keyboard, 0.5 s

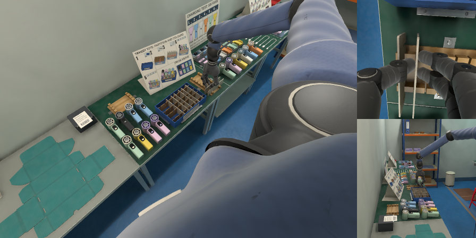R 213 854 850, 5 100 -4, -71 6 70, 1, tips 0 -13 176, 15 11 178, -15 11 178. Base. Camera 1720, 0 83 55, 100 0 0

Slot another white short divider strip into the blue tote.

> a2 r24 x1 thumb 0 20 -11 index 0 -15 -7 middle 0 -15 -8
